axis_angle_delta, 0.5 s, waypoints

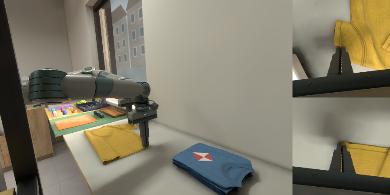R 781 -255 17, 2 1 -100, -94 -33 -3, 3. L 748 63 26, 3 1 -100, -94 -33 -3, 3. Base. Camera 657 -916 353, 21 96 -17, 97 -22 -6

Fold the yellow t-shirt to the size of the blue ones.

right position: -0.6 -0.2 1.6; rotation: 0.36 -0.93 -0.01 4.1; gripper: 0.4
left position: -1.3 -0.4 3.6; rotation: 0.39 -0.92 0.01 4.3; gripper: 0.2
base: 0.0 0.0 0.0
